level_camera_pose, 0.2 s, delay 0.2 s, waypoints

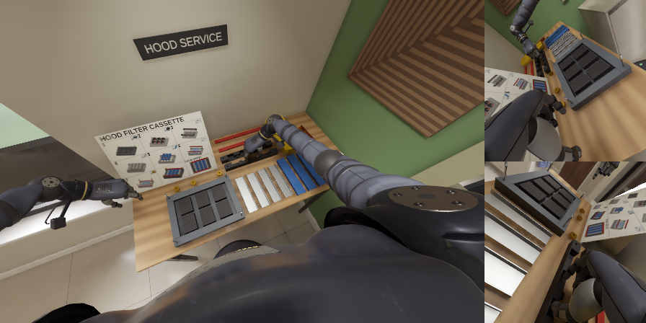R 52 707 468, 0 100 0, -93 0 -36, 26, tips 15 18 124, 15 75 125, 6 44 74, -10 40 66, -21 39 59. L -433 611 198, 0 100 0, -93 0 -38, 40, tips 15 -9 124, 15 -84 126, 6 -44 74, -10 -40 66, -21 -39 60. Base. Head -18 58. Camera 748, 0 85 53, 100 0 0
R513677367500600500407500464026t500500500i500500500m500500500r500500500l500500500 L392653300500600500407500462040t500500500i500500500m500500500r500500500l500500500 B500500500 E500500

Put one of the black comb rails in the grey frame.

R513680367500600500407500464019t500504500i500494500 L392653300499600501407499462039 E499500
